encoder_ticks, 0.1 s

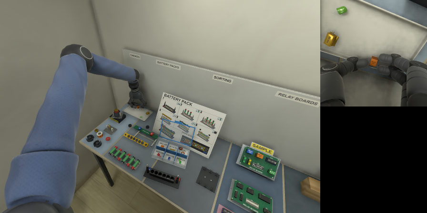R joints 113 32 133 70 36 35 128, 662 -939 12, -2 -6 -100, 87 49 -5, 20, tips 0 -22 158, 15 21 160, -15 19 157. Torso joints 660. Base. Camera -146 -382 845, 53 -54 -65, -71 -70 1
3333,2411,3560,2841,2460,2442,3502,20,0,-22,158,15,21,160,-15,19,157,660,0,0,2048

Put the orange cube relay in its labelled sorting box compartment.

3328,2414,3563,2841,2459,2438,3502,21,0,-22,158,15,21,160,-15,21,160,660,0,0,2048
